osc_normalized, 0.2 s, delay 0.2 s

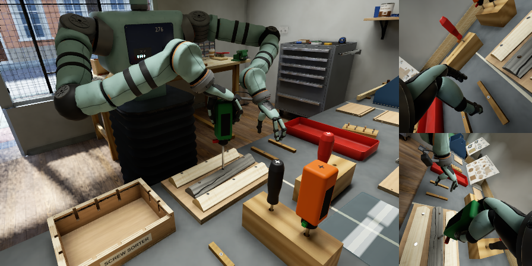R 476 6 1005, -8 6 -100, 55 84 0, 37, tips 9 15 104, 17 63 105, 3 66 104. L 467 225 887, 0 0 -100, -100 -3 0, 69, tips 13 1 104, 17 -79 107, 3 -82 105. Base. Camera 933 -387 1251, -75 51 -43, 58 81 -5

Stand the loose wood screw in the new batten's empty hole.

[-0.014, 0.174, -0.001, 0.000, 0.000, 0.000, 0.45, 0.000, 0.000, 0.000, 0.000, 0.000, 0.000, 0.000, 0.000, 0.000, 0.000, 0.000, 0.000, 0.000, 0.000, 0.000, -0.70, 0.000, 0.034, -0.006, 0.000, 0.005, -0.007, 0.000, 0.008, 0.000, 0.000, 0.000, 0.000]
